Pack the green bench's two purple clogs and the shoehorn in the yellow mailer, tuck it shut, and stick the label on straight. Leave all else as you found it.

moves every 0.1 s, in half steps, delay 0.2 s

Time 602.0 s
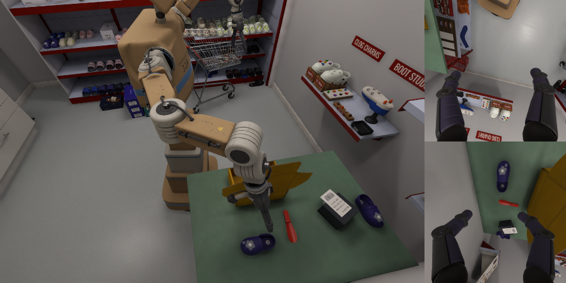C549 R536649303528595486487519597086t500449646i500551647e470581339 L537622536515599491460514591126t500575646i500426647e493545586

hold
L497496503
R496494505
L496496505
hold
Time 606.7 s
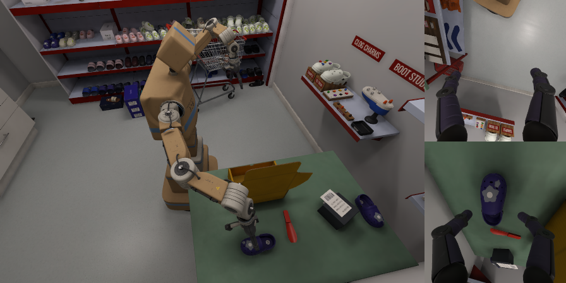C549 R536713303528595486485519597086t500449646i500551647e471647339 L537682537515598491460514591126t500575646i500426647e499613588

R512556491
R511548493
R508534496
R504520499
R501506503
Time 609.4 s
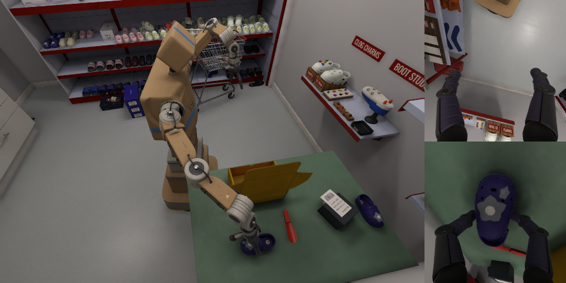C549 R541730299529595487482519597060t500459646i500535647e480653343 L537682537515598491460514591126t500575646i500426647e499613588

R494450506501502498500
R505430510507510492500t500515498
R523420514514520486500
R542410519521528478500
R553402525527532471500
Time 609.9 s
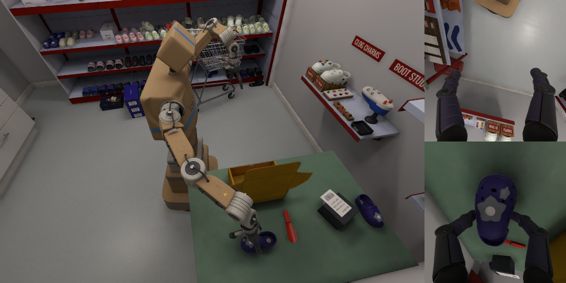C549 R541722300531594487486518597060t500459646i500535647e478650341 L537682537515598491460514591126t500575646i500426647e499613588

R558394529530532470500
R558392533527528471500
R557386537524524473500
R549386541521516476500
R544380543514508479500e503448516 Le504500495
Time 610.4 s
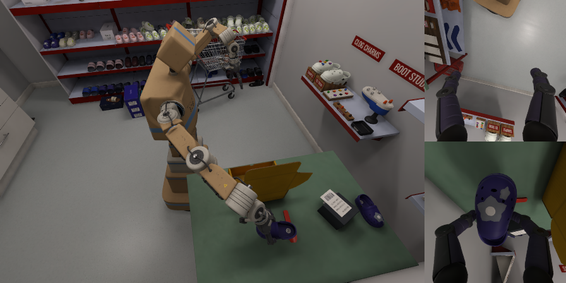C549 R556696306550587498514495599060t500459646i500535647e486638347 L537682537515598491460514591126t500575646i500426647e499613588

R537384545506500483500e495456513
R530384553501494485500e490452516
R531374557496490486500e496438524
R526382560491488490500e501438532
R520386564488486492500e500438536
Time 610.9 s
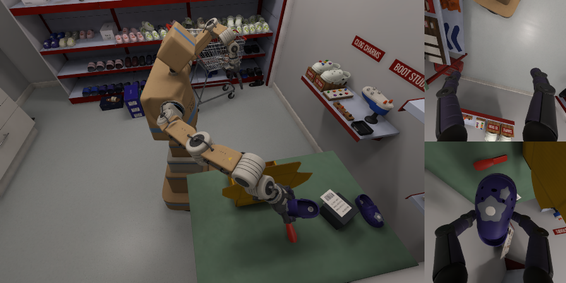C549 R568665316565576503517481597060t500459646i500535647e486623351 L537682537515599491460514591126t500575646i500426647e499613588

R519390572485484495500e504440544
R516398580484484497500
R515414596485486499500e507450551
R513436613490490503500e501460540
R509472624500498506500e495476520
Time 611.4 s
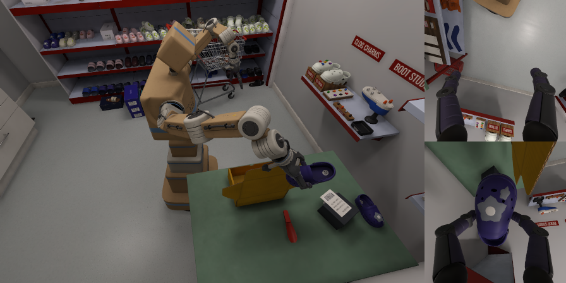C549 R575636334569572504504491599060t500459646i500535647e486607361 L537682537515598491460514591126t500575646i500426647e499613588

R504504627509506510500e496490505
R496542619518516515500e497500497
R489566611522524521500e504502501
R479584595526532524500e512508502
R472596579525540526500e520512505
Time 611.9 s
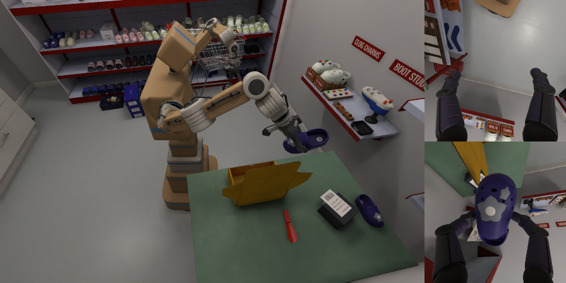C549 R577632364563577504507489599060t500459646i500535647e484601365 L537682537515598491460514591126t500575646i500426647e499613588

R460604560523546531500e522510510
R451608542520552534500e528514512
R441606522515556535500e527510514
R436604507511558536500e527514514
R430598494505560534500e526512516
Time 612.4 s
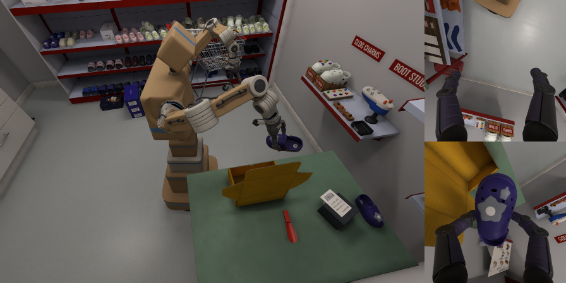C549 R569658383543590500547478586060t500459646i500535647e487603366 L537682537515598491460514591126t500575646i500426647e499613588

R429596486499558534500e528516516
R428590475493558532500e530518517
R430586469490556528500e532520518
R439574468488546523500e530524513
R451562470490536518500e528530506
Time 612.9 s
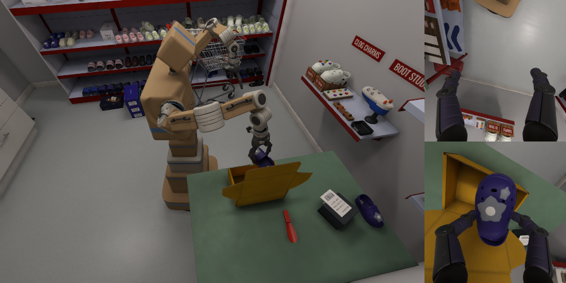C549 R550685380511598487588497548060t500459646i500535647e493607369 L537682537515598491460514591126t500575646i500426647e499613588

R464550470491526514500
R475536474493518508500
R486518485497510503500
hold
hold
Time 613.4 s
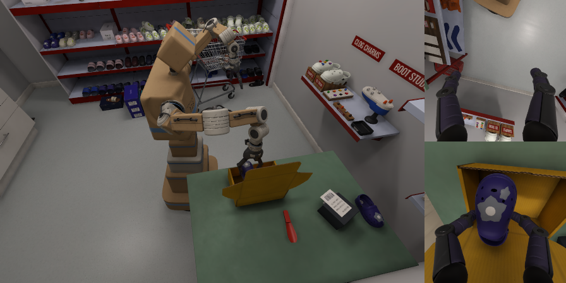C549 R539701372491597477597514518060t500459646i500535647e499613369 L537682537515598491460514591126t500575646i500426647e499613588

hold
hold
hold
R499496497
hold
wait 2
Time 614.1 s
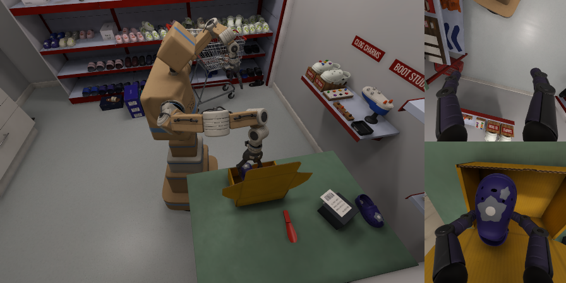C549 R538702371490597477598514517060t500459646i500535647e499614369 L537682537515598491460514591126t500575646i500426647e499613588

R500516494
R501536485
R500554487
R499564496500498500500
R497568501
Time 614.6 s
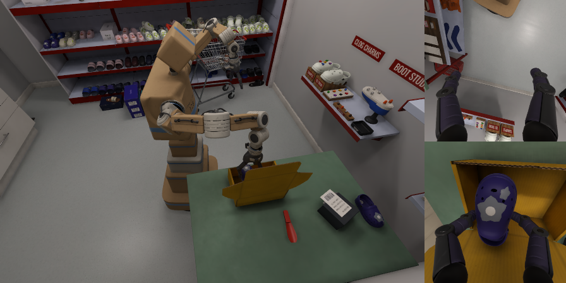C549 R539706369490597477598514517060t500459646i500535647e499616368 L537682537515598491460514591126t500575646i500426647e499613588

R497566501
R497558501
R496548501
R496532501
R497522501t500511499i500484497
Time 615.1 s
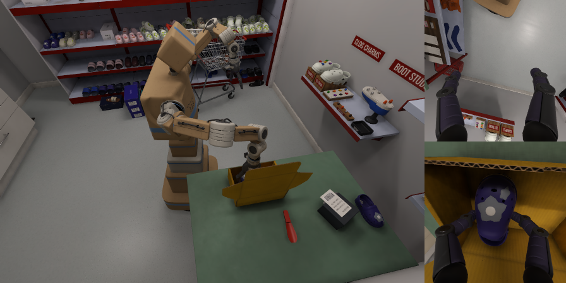C549 R539723369490597477597514518060t500459646i500535647e504626367 L537682537515598491460514591126t500575646i500426647e499613588

R500510500t500504500i500494500
Rt500499500i500501500
Rt500497500i500503500
Rt500495500i500505500
Rt500494500i500509500
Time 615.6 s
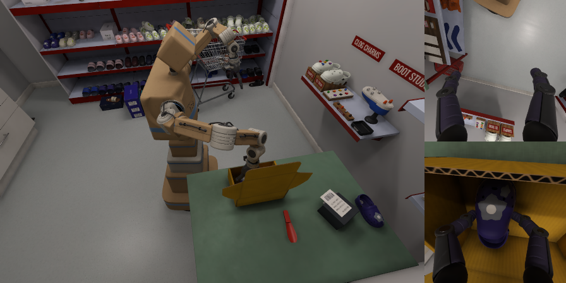C549 R539729369490597477597514518062t500458646i500537647e505630367 L537682537515598491460514591126t500575646i500426647e499613588

Rt500497500i500507500
Rt500501500i500504499
hold
hold
hold
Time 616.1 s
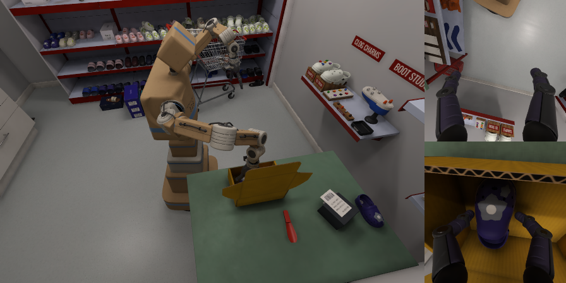C549 R539729369490597477597514518075t500453646i500545647e505630367 L537682537515598491460514591126t500575646i500426647e499613588

R497480501
R497458501
R496440501
R497426503
R497412503
R495402507500500500500
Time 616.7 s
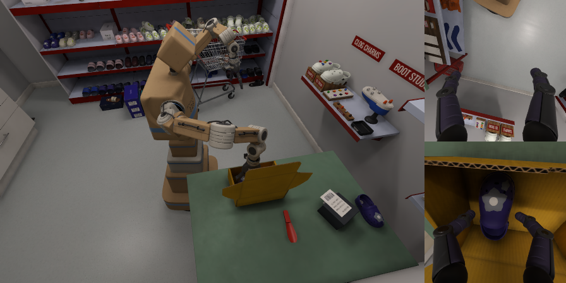C549 R539722369490597477597514518075t500454646i500545646e503626366 L537682537515598491460514591126t500575646i500426647e499613588

R491404525504498495500e473440510
R485416542509498493500e469442508
R484436545508500494500e476458508
R485458535505502498500e489472513
R493478521
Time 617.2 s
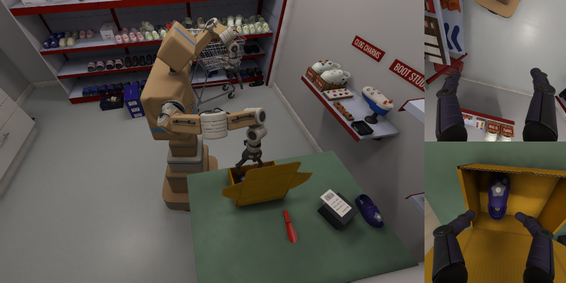C549 R538699373494598480598509519075t500454646i500545646e495612366 L537682537515598491460514591126t500575646i500426647e499613588

hold
R497498501
R496498501
hold
R497496501
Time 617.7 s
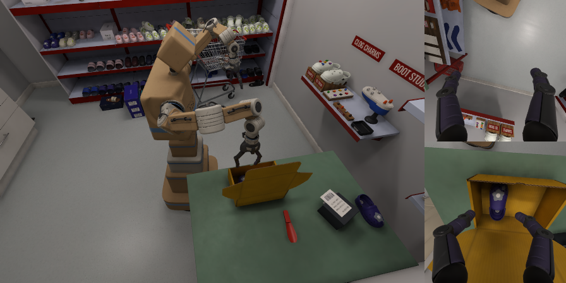C549 R536694378495598483598508519075t500454646i500545646e493608368 L537682537515598491460514591126t500575646i500426647e499613588

B501502497
B501504493
L497498501 B502507487
B503510482
B505513476
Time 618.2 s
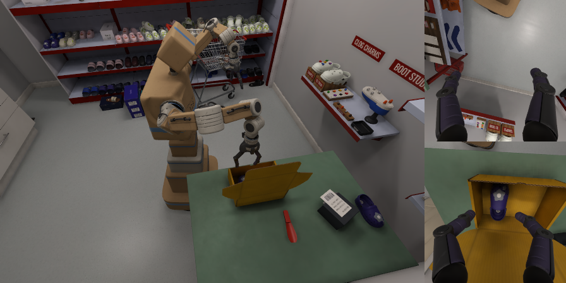C549 R536694378495598483598508518075t500454646i500545646e493608368 L538682536515598491461514591126t500575646i500426647e500613588

B506516470
B506519465
B507522460
B508524457
B509528450
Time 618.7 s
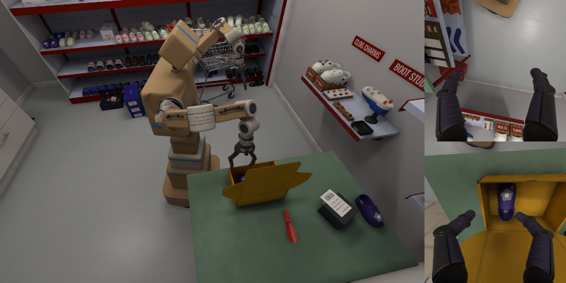C549 R529694377493598483599508508075t500454646i500545646e485608371 L545682534514599490470514594126t500575646i500426647e513613589

B510530446
B512532441
B513534438
B513537433
B513538431
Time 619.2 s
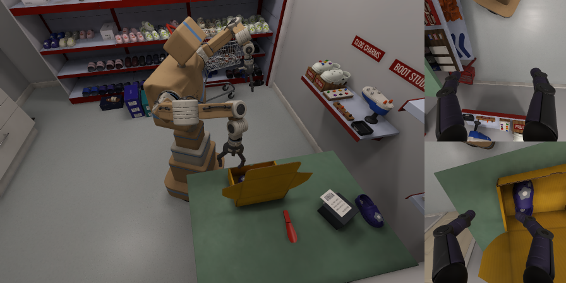C549 R514693377491598485599508490075t500454646i500545646e470608379 L560682529512598487487514598126t500575646i500426647e538613588

B515540426
B515541424
B516543422
B517545418
B518546416
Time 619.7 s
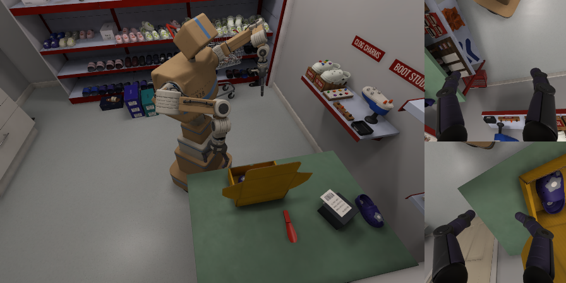C549 R495693381487598488593508465075t500454646i500545646e453608394 L578682516508598485513514598126t500575646i500426647e572613579

B517546415
B518547412
B519548411
B518548413
B518548411
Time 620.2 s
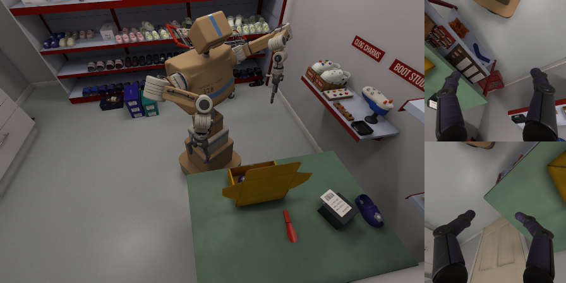C549 R474694392484598492578508438075t500454646i500545646e438608418 L594682495503598483543514589126t500575646i500426647e608613557

B519548410
B519548411
B519549411
B518548412
B518546414
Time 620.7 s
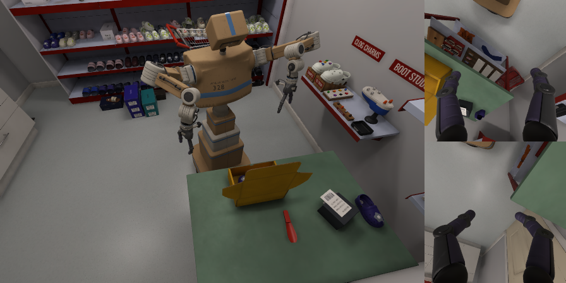C549 R457693410482598498554508416075t500454646i500545646e431608446 L604682469498598483569514571126t500575646i500426647e637613524

B517545417
B517545418
B516543420
B516542422
B515541424
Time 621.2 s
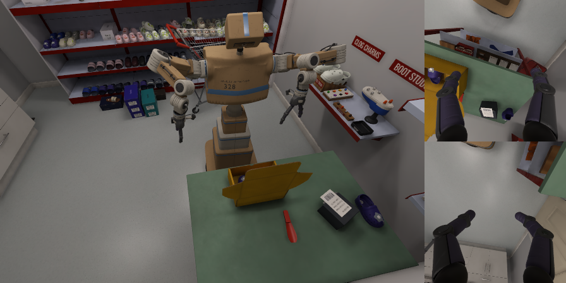C549 R447694432483598504525508404075t500454646i500545646e433608474 L605682443492599485588514546126t500575646i500426647e653613484

B514540428
B514538432
B513534437
B512532440
B510530445
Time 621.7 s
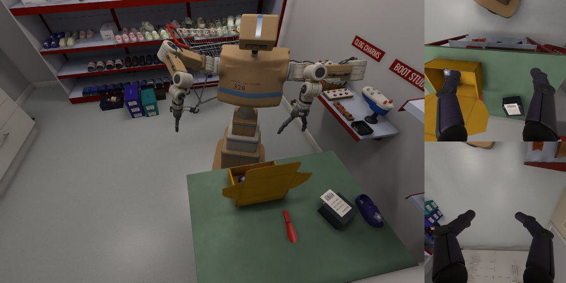C549 R444693452484598508499508400075t500454646i500545646e442608496 L600682420488598487597514521126t500575646i500426647e657613447

B509528449
B509526453
B508524458
B507521463
B506517469
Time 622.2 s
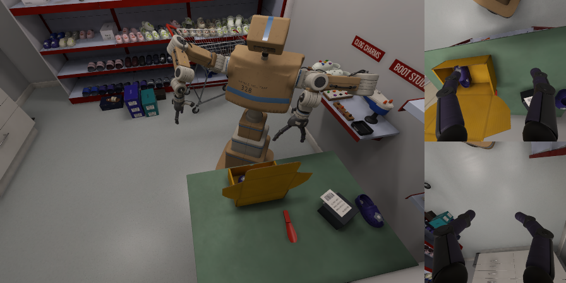C549 R445693468486598511479508403075t500454646i500545646e452608511 L591682406486598490599514501126t500575646i500426647e653613420

B505514473
B504512478
B502509485
B501506490
hold
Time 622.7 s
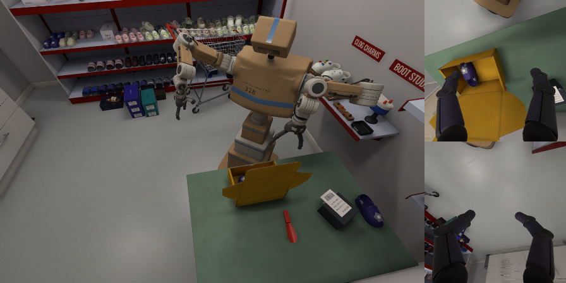C549 R447693476487598513468508406075t500454646i500545646e459608518 L585682398485598491599514490126t500575646i500426647e648613405

hold
hold
L518504491498502499500t500491500i500510500e512500502
L540510478494504498500t500488500i500512500e529494508
L562516462492506497500t500489500i500511500e548492515
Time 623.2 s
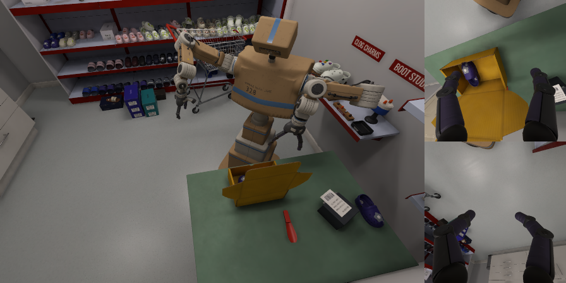C549 R448693477488598513466508406075t500454646i500545646e461608520 L584682397485598492598514488126t500575646i500426647e648613403

L578520453491508495500t500492500i500511500e557490520
L589524445491506495500t500494500i500511500e560496521
L597526441489504494500t500495500i500504500e564514516
L602528438491500495500t500494500i500504500e562530511
L602526438494496494500t500501500i500504500
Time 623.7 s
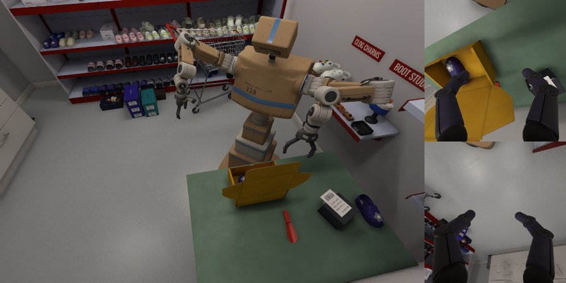C549 R448693477488598513466508406075t500454646i500545646e461608519 L600687386487598486598510482097t500558647i500445647e661612408

L600524440493490495500t500493501i500519500
L602524440495484496500t500498500i500501500
L603524441497480497500t500497500i500501500
L601524442497480497500t500500499i500492499
L599526442496484494500
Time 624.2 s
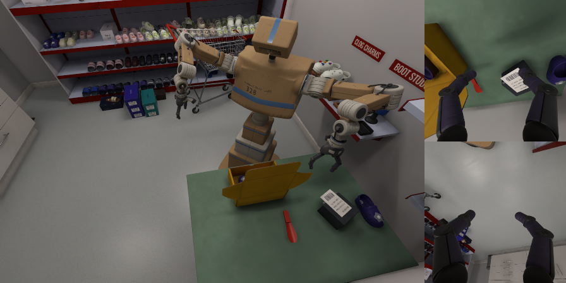C549 R448693477488598513466508406075t500454646i500545646e461608519 L627695370491598481599506487078t500551647i500457647e678622411

L599528442496486494500
L602530440495486496500
L599530442495486496500
L600530440494486494500
L597532441494488494500
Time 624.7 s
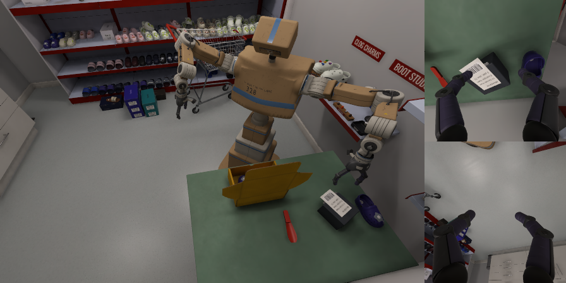C549 R448693477488598513466508406075t500454646i500545646e461608519 L654703354496598479600504501085t500551646i500449646e685631413

L589534445495490496500
L577534449495490496500e466530469
L557532459
L535528474497496497500
L515512486
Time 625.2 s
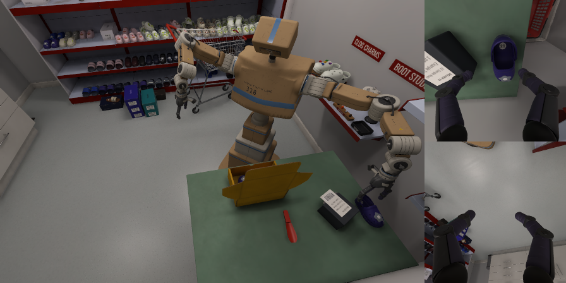C549 R448693477487598513466508406075t500454646i500545646e461608519 L678713338502597476599501511086t500551646i500449646e680636409

L503502499
hold
hold
hold
hold
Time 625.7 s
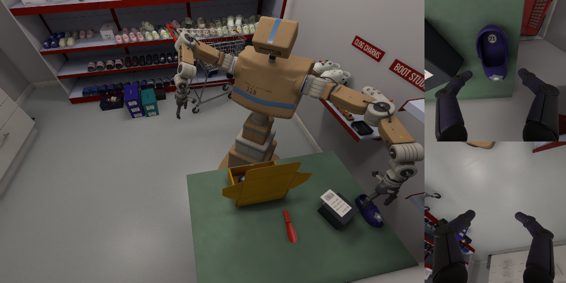C549 R448693477487598513466508406075t500454646i500545646e461608520 L683717335503597475599500512086t500551646i500449646e677639406

hold
L496496505
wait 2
L498512499500494500500
L499528496500490500500
L501538492e477534481
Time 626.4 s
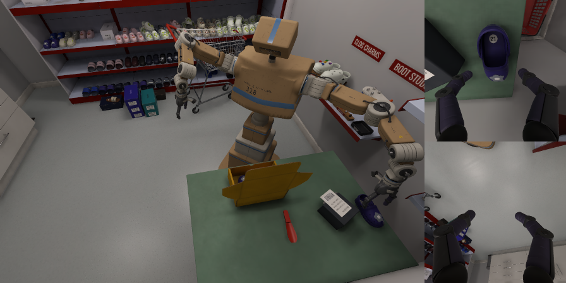C549 R448693477487598513466508406075t500454646i500545646e461608519 L683717335503597475599500512086t500551646i500449646e677639406

L501542492e474534484
L503538492e474530484
L502528494e475522487
L501522498e478520490
L498516499e482516491
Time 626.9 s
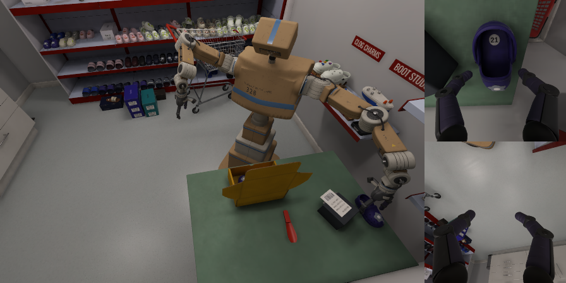C549 R448693477487598513466508406075t500454646i500545646e461608520 L683727332504597475599500517086t500551646i500449646e672645402

Le487512495
L499498502498498499500
hold
L500496506t500492500i500507500
Lt500486500i500513500
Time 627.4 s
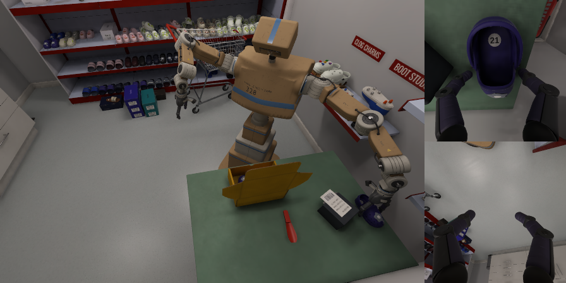C549 R448693477487598513466508406075t500454646i500545646e461608520 L683731331505597475599500517086t500551646i500449646e669649401

Li500513500
L499496504t500494500i500512500
Lt500504500i500503500
Lt500496499i500507499
Lt500489498i500513498
